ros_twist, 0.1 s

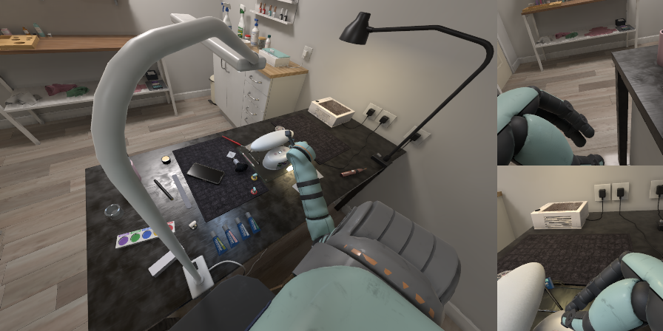R 409 -593 115, 73 -21 -64, -28 -96 -1, 0, tips 12 34 104, 14 44 106, 5 37 61. L 418 311 117, 10 -56 -82, -99 -17 0, 17, tips 13 -24 104, 20 -54 105, 6 -54 106. Base. Head -40 41. Camera 142 -55 578, 46 -49 -74, -64 -76 11

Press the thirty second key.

right_twist: {linear: {x: 0.069, y: -0.019, z: -0.101}, angular: {x: 0.16, y: 0.45, z: -0.03}}
right_gripper: {position: 0.000}
right_thumb: {thumb_x: 0.000, thumb_y: 0.000, thumb_z: 0.000}
right_index: {index_x: 0.000, index_y: 0.000, index_z: 0.000}
right_middle: {middle_x: 0.000, middle_y: 0.000, middle_z: 0.000}
left_twist: {linear: {x: 0.000, y: 0.000, z: 0.000}, angular: {x: 0.00, y: 0.00, z: 0.00}}
left_gripper: {position: 0.017}
left_thumb: {thumb_x: 0.000, thumb_y: 0.000, thumb_z: 0.000}
left_index: {index_x: 0.000, index_y: 0.000, index_z: 0.000}
left_middle: {middle_x: 0.000, middle_y: 0.000, middle_z: 0.000}
cmd_vel: {linear: {x: 0.000, y: 0.000}, angular: {z: 0.00}}
head: {pan: 0.00, tilt: 0.00}
